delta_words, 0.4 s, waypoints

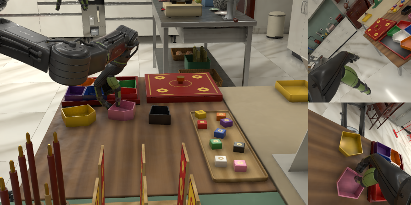R -138 461 1149, 27 96 -8, -92 28 26, 16, tips 14 31 125, 24 62 125, 6 62 125, -10 41 66, -21 39 59. L -357 220 1665, 0 100 0, -100 0 4, 96, tips 15 12 123, 21 -106 124, 4 -106 125, -13 -107 122, -28 -104 102. Base. Camera 495, 0 37 93, 100 1 0

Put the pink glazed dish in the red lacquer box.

R down 6 close 14t501509500i500493500m500492500r500500499l500500499 L right 0 B500500500
